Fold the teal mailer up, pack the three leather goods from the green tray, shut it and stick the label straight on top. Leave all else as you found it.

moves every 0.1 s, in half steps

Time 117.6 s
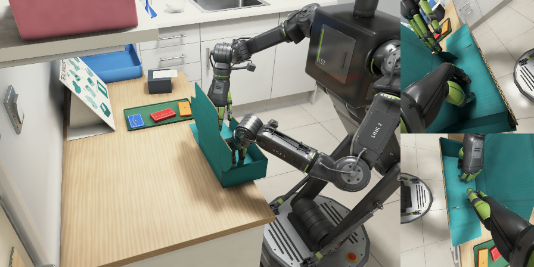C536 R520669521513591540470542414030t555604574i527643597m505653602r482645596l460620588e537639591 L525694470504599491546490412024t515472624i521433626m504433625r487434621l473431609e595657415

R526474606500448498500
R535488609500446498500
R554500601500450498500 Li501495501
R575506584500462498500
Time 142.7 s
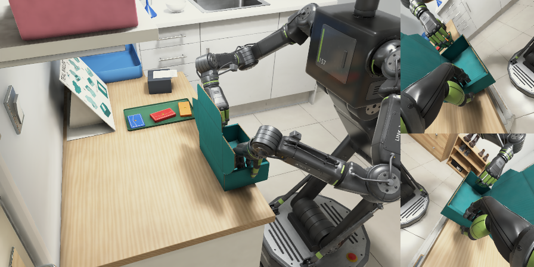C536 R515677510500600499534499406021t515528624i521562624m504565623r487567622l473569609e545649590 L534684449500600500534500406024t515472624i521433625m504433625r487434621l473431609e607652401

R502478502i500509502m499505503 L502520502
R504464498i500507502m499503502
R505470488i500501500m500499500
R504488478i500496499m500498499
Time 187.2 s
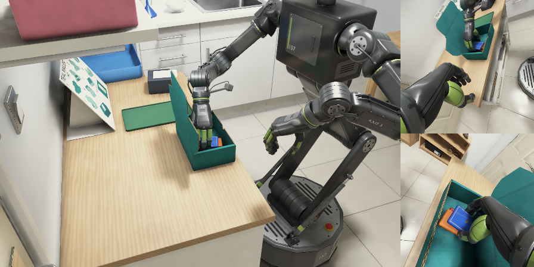C536 R501686494499600500505500400055t516514624i521583626m504583625r487577621l473588610e516654590 L555651436500600500588500452031t515476624i521430626m504430625r488430622l473428610e644630422

R500498502500500500500
hold
hold
hold
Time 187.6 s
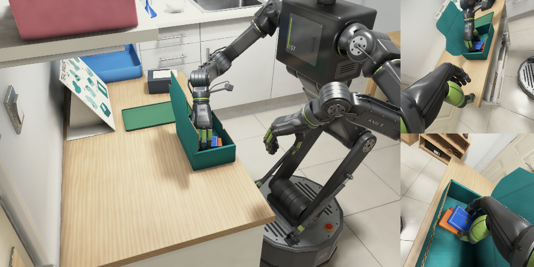C536 R501686494498600499505500400055t516514624i521583626m504583625r487577621l473588610e516654590 L555651436500600500588500452031t515476624i521430626m504430625r488430622l473428610e644630422

Rt499525495i499484498
R502500504t499512499i500492500m500496500l500501500
R502502504500500496500t501500500i500501500m500501500r500501500
R502504504t501498500i500502500m500502500r500502500l500502499
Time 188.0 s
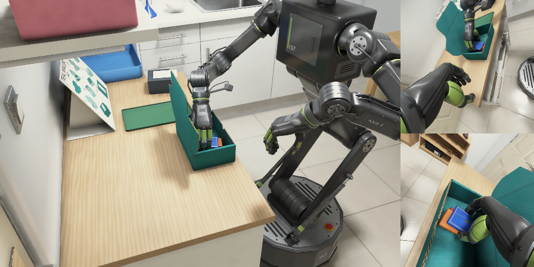C536 R501686495500600500504500400057t516512625i521585626m504584626r487578621l473588609e516654590 L555651436500600500588500452031t515476624i521430626m504430625r488430622l473428610e644630422

Rt500496500i500504500m500504500r500505500l500504499
R502500504t500489500i500509500m500509500r500510501l500508497
Rt499490500r500512500l500505498
Rt499494500i500502500m500503500r500509500l500501500
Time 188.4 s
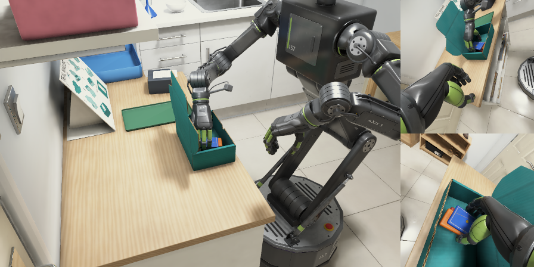C536 R502687495500600500505500400076t515502625i521593626m504593626r487589622l473595607e516654590 L555651436500600500588500452031t515476624i521430626m504430625r488430622l473428610e644630422

Rt499499500m500499500r500504500l500498501
hold
R500496502
R500488502
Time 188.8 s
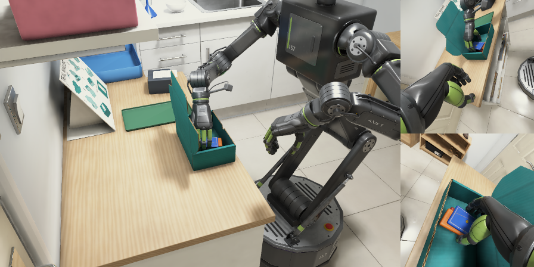C536 R501686495500600500505500400075t515502625i521592626m504591626r487592622l472593608e516654590 L555651436500600500588500452031t515476624i521430626m504430625r488430622l473428610e644630422

R500474502
R500466502
R502466502
R502474502
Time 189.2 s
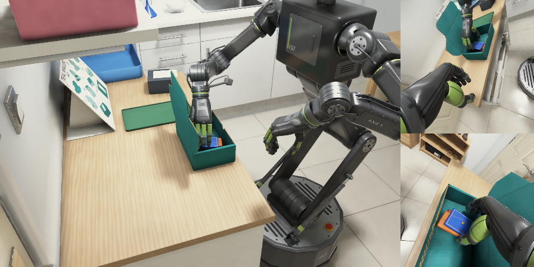C536 R501681495500600500505500400074t515502625i521592626m504591626r487592622l472593608e514652589 L555651436500600500588500452031t515476624i521430626m504430625r488430622l473428610e644630422

hold
hold
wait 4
R500500504
hold
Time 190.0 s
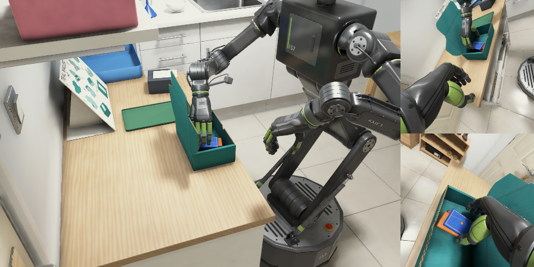C536 R501679495500600500505500400074t515502625i521592626m504591626r487592622l472593608e514652589 L555651436500600500588500452031t515476624i521430626m504430625r488430622l473428610e644630422

hold
hold
Lt506497501i500495500m500499501
Lt531483497i501474499m500488503r499494501l500498500
Lt548463484i503451491m500455501r498476502l497491500
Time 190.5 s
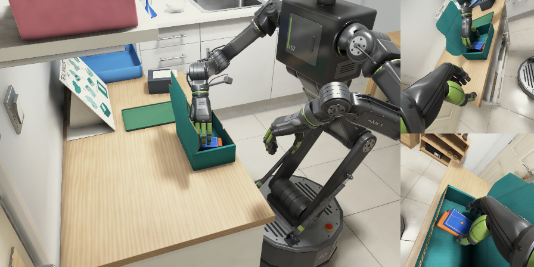C536 R501680495500600500505500400074t515502625i521592626m504591626r487592622l472593608e514652589 L555651436500600500588500452033t527471625i522421626m504427627r487428622l473428610e644630422

Lt543447467i504443479m500438490r496448492l492472494
Lt514442457i504456474m501441479r496439478l490462485
Lt495457465i502477481m501467482r497456476l492463478
Lt486475480l496479484
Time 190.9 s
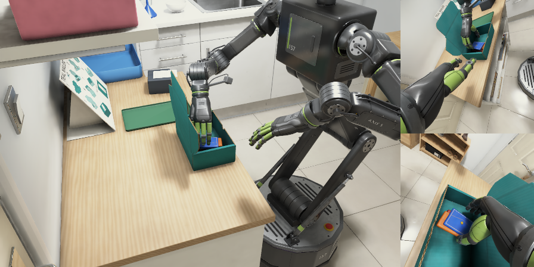C536 R501680495500600500505500400074t515502625i521592626m504591626r487592622l472593608e514652589 L555651436500600500588500452033t567406581i526360601m504355611r483363605l462388596e644630422

Lt491491494i500497496m500492492r500492492l498491491
Ri500501500m500499500r500499500l500499500 Lt493497501m500493493l499496496
R499496516504498500500t500510500i500490500m500488500r500488500l500489501 L488506501502504502500t497499500
R491494535508494501500i500491500l500488501 L466520497504510504500
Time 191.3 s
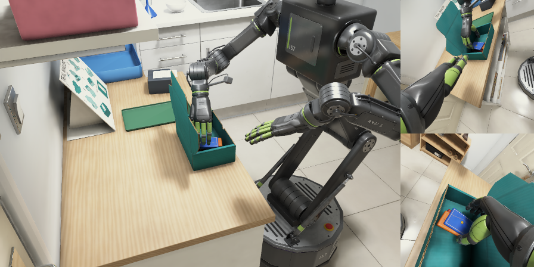C536 R501679496500600501505501400069t515505625i521589626m504588626r487588622l473588609e514652590 L554652436500600501587501451030t556397575i526357597m505347602r483355597l460377585e643631422

R486494551510492501500t500510499i500491499m500488499r500488500l500487500 L437538489505520508500m500500499
R483494559512492501500t500509500i500491500m500487500r500488500l500488500 L407556482507528513500m500499499
R483494559514492501500t500510500i500488500m500488500r500488500l500493500 L391566481509532515500m500500499
R486492553512492501500t500510500i500488500m500495500r500494500l500495500 L389566481509532515500
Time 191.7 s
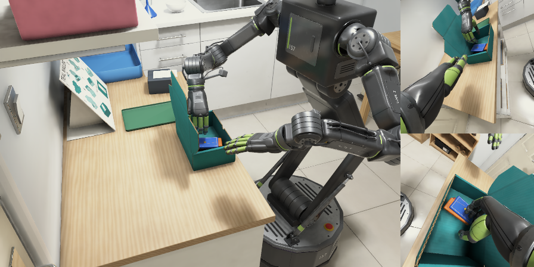C536 R497679508498599510511510401040t515518625i521575626m504570626r487571622l472572609e511648596 L535664432493599508576511436030t556396574i526357597m505346602r483355597l460377585e624642425

R491494535508496501500t500509500i500493500m500496500r500496500l500496500 L397550486507524511500
R497496516t500504500i500495500l500497500 L406528492504514506500
Rt500501500i500498500m500499500 L420512496
Rt500506499i500495499m500498499 L436504497
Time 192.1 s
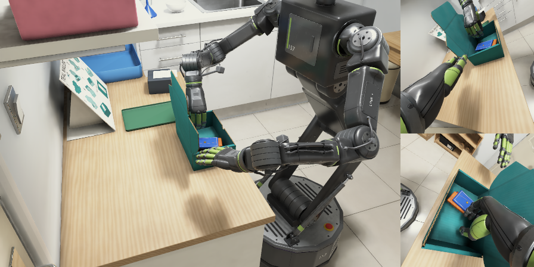C536 R496678512498599514513514402027t515525625i521567626m504567626r487567622l472569609e511647599 L514672429489598514566517427029t556396574i526357597m505347602r483355597l460377585e600643431

Rt500502500i500499500m500499500 L462498499
L486496501
R502510506i500502500
R499530512
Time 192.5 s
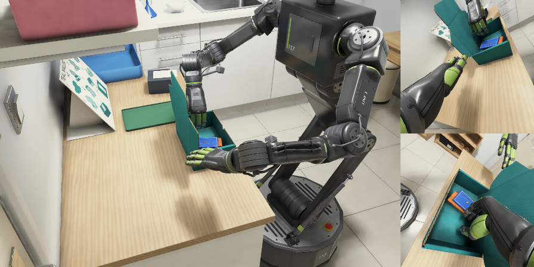C536 R496679513498599514513514402023t515528624i521566626m504566626r487567622l472569609e511647599 L508672429489599513567517427029t556396574i526357597m505347602r483355597l460377585e594641432

R497548516
R497554518
R497550516
R499542508
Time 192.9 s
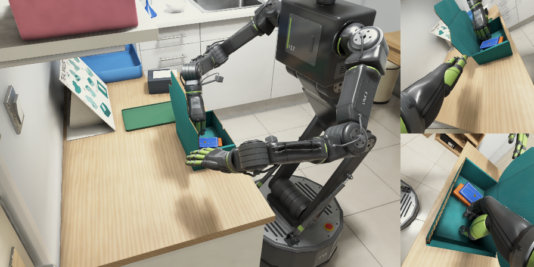C536 R495690516498599514513514402024t515527625i521566625m504566626r487567622l472569609e514651603 L508672429489599513567517427029t556396574i526357597m505347602r483355597l460377585e595641432

R502536504 L497498512
R502530502 L488498527
R502524504m500501500 L479500542
L474500552
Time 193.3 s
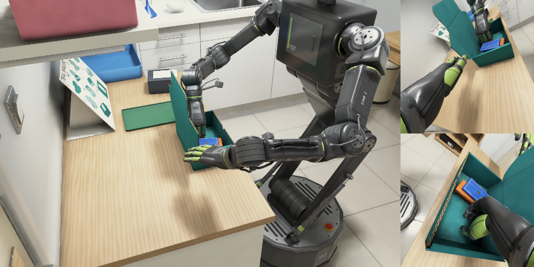C536 R495694515498599512513512402021t515527625i521563624m504563624r487567622l472569609e515652603 L506672434489599513567517427029t556396574i526357597m505347602r483355597l460377585e593642433

Ri500505502m500504501 L488500547
Rm500505502 L516498531500502500500
Ri499507503m500506502 L539500519500506500500i501500500
Ri499508503m500506502 L551502514500506500500
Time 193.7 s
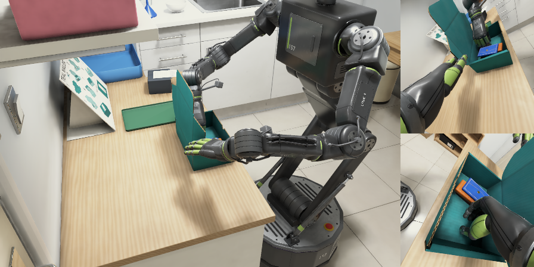C536 R495694515498599511513511402021t515527625i521562624m504564624r487567622l472569609e515652603 L508673441489599513565517426029t556396574i525357597m505347602r483355597l460377585e596645434

Ri499509503m500507502 L555504518500506500500
R499522510i500510503 L552506528500506500500i503500501
R499522510506500500500i500511503m500506502 L543506540500502500500
Ri500512503 L532506549500496500500i505500501
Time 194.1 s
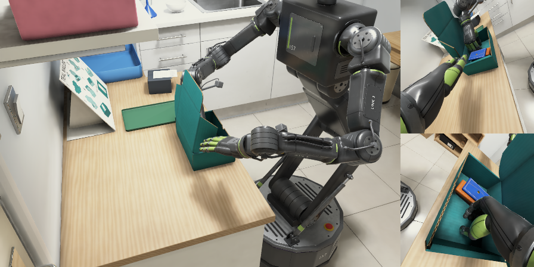C536 R495694515498599511513511402021t515527625i521562624m504565624r487567622l472569609e515652603 L518674446489599513564517425030t556396574i523356597m505347602r483355597l460377585e607649433

Ri500513503m500506502 L522504556500488500500i506500500
L511500561500482500500i504500500m500501501
Ri500514503m499506503 L504498546500484500500i500499498m502501501
Ri500515503 L500498522i498498497m503501501
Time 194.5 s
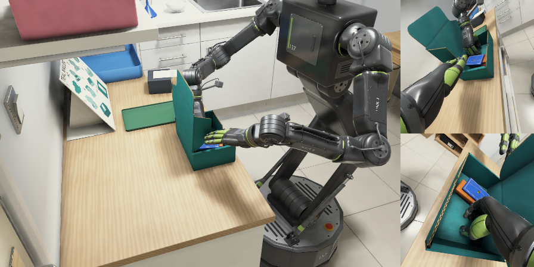C536 R495694515498599512513512402022t515527625i521563625m504566625r487567622l472569609e515652602 L522674458488599512573517433029t556396574i529357598m502348603r483355597l460377585e614653435

Ri500516503 Lm503500501
Li499499498m504500501
Ri500517503 Li500498497m504499499
Li500498497m503497497
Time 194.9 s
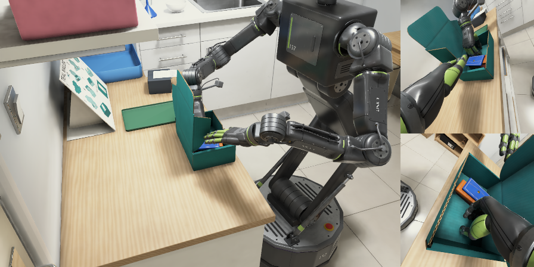C536 R495694515498599512513512402023t515527625i521563625m504567625r487567622l472569609e515652603 L522674458487598512573517434027t556396574i527359600m504349605r483355597l460377585e614654435

Ri500518503 L497498518500490500500
Ri500518503 L495498542500474500500m502497497
Ri500519503 L491496557500466500500m502497497
Ri500520503 L487494561500462500500m502499498
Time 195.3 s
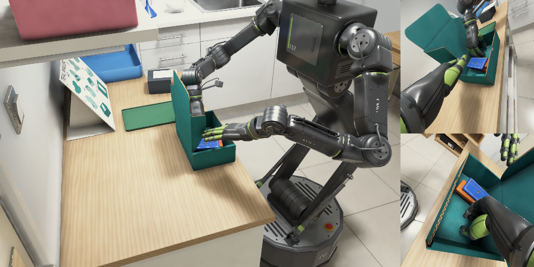C536 R495694515498599512513512402023t515527625i521563625m504567625r487567622l472569609e515652603 L522674466486598510583517447029t556396574i526359600m505346602r483355597l460377585e616656437

Ri501520502 L479494559500460500500m501500500
Ri501520502 L471496556500460500500m501502502
Ri501521502m500504502 L464498549500462500500m500497495
Rm500503502 L458500543500462500500
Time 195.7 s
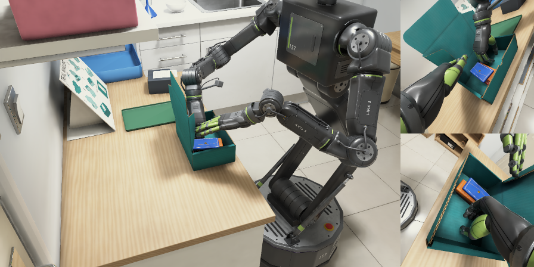C536 R495694516498599512513512402024t515527625i521564625m504568625r487567622l472569609e515652603 L516673478483598505595518474027t556396574i526359600m505350606r483355597l460377585e610663446

Ri501521502 L455500533498468500500m500494492
L456500519498478500500m500495492
Ri500522502m499502502 L469500508500488500500m500495492
L486500501m500495492
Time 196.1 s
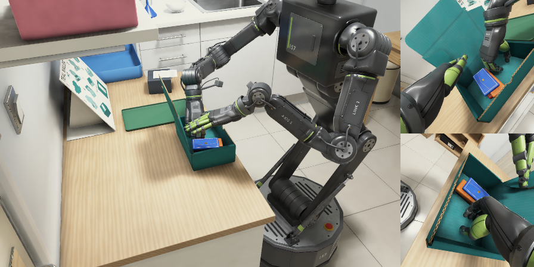C536 R495694516498599511513511402025t515527625i521565625m504568626r487567622l472569609e515652603 L508674483483598502598518491028t556396574i526359600m505348604r483355597l460377585e602666455

L508500497m500495492
Rm500502501 L528500496500504500500m499496492
R504514506m500501501 L546500496500508498500
R504496506i501517501 L558498497500510498500
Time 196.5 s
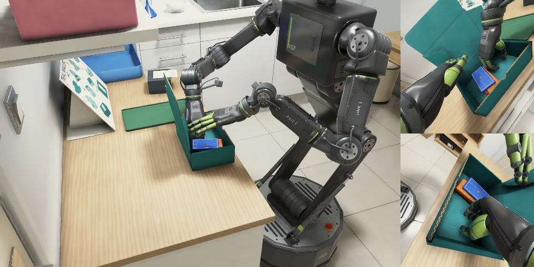C536 R495694516498599512513512402028t515527625i521571626m504569627r487567622l472569609e515652603 L514673483483598502598518489030t556396574i526359600m505345598r483355597l460377585e607667453

R510468505i501514501 L567490487498520496500
R522434504i501508500m500498499 L574482474497532492500
R529408508i500488499m500498498 L569478469499534490500m500502504
R537400515500500500500i499484499 L554480476499528492500m500503505
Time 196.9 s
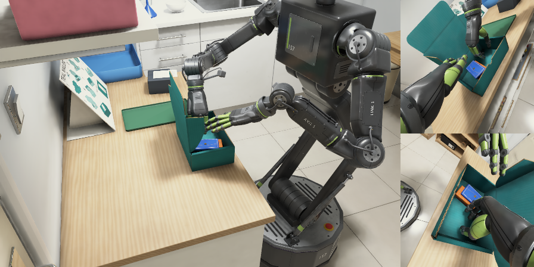C536 R498682517498599514513514402032t515527625i522581627m504567626r487567622l472569609e513649604 L528671478488599504595513470030t556396574i526359600m504344597r483355597l460377585e618661442

R525410540498504500500i499486499 L531486484498518496500m500503505
R504436573494508500500 L512494495500508498500m500502503
R488460597492510497500 L502498502500502498500
R481474609490512497500 Lm500500501
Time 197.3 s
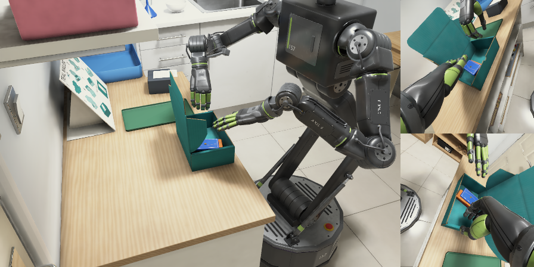C536 R500667531499600510508510401025t515527625i521567626m504567625r487567622l472569609e513643618 L532669476490599504592511462028t556396574i526359600m504347602r483355597l460377585e621658438

R477482611490512499500 L491496507493504487500
R477484609490512499500 L479490514482512470500
R474488602490512499500 L464482523474520454500
R468494596488510499500 L456476529465524439500
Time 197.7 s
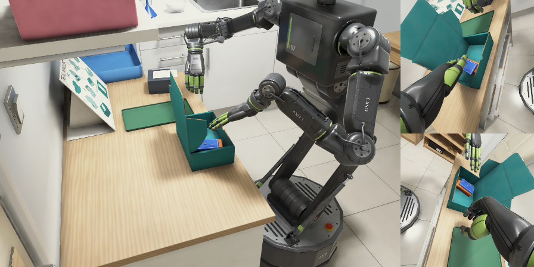C536 R495663554500600502499502400025t515527625i521567626m504567625r487567622l472569609e524633643 L529667479511599493588487454028t556396574i526359600m504347602r483355597l460377585e601653439

R459504589486510501500 L457474531463526439500
R443520580482512503500 L466476527468522449500e370420540
R438528567480512502500 L479484516477514464500e418428523
R448526552482510503500 L492492503489506483500
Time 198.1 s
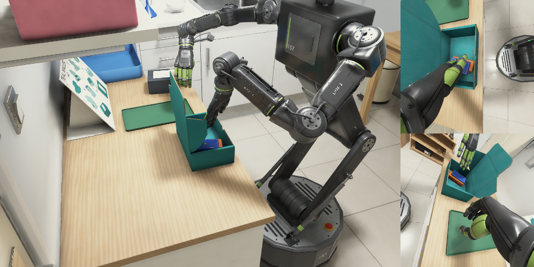C536 R482667572499599488490488401025t515527625i521567626m504567625r487567622l472569609e533622656 L522662484545583467566444450028t556396574i526359600m504347602r483355597l460377585e571637447

R467516531488506501500 L502496498498502498500
R487506513
hold
hold
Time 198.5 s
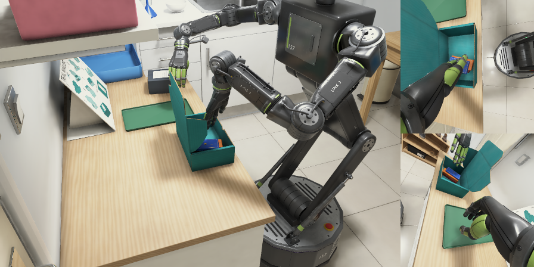C536 R477670576498598483488482402025t515527625i521567626m504567625r487567622l472569609e535623656 L522662483546582466565442450028t556396574i526359600m504347602r483355597l460377585e570636447

hold
hold
R504498498
R504498494
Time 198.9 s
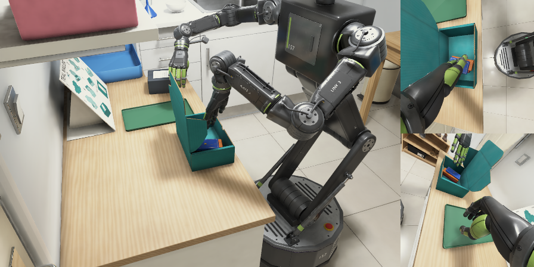C536 R477670576498598483488483402025t515527625i521567626m504567625r487567622l472569609e535623656 L522662483546582466565443450028t556396574i526359600m504347602r483355597l460377585e570636447

hold
R504496498
hold
hold
Rt502501500i500502500
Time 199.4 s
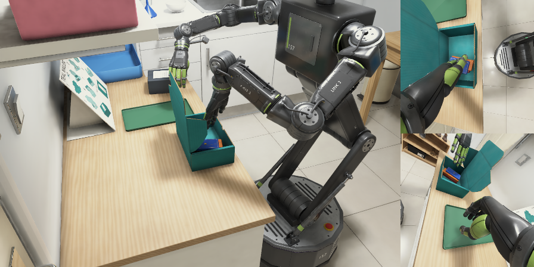C536 R478670575498598483488483402025t515527625i521567626m504567625r487567622l472569609e535623656 L522662483546582466565443450028t556396574i526359600m504347602r483355597l460377585e570636447

Rt523511498i501517501m500510503r500503501
Rt544529488i503546494m500528505r499517503l497508500
Rt546547472i505559482m500558495r497546497l493524497
Rt525556459i505552473m501567480r496559485l490539488
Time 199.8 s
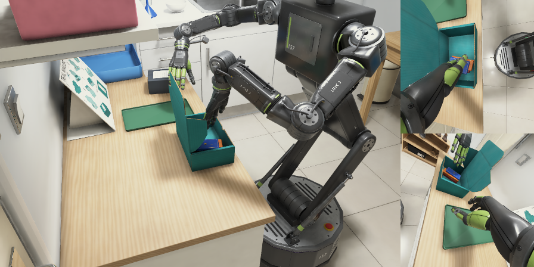C536 R478670575498598483488483402039t567564606i525622615m503614627r485602623l467587608e535623656 L522662483546582466565443450028t556396574i526359600m504347602r483355597l460377585e570636447

Rt496549461m501551474r497551477l491541479
Rt488529476i501513489l496524484
Rt489511492i500506494m500510490l499510491
Rt494503499r499507493l500505495
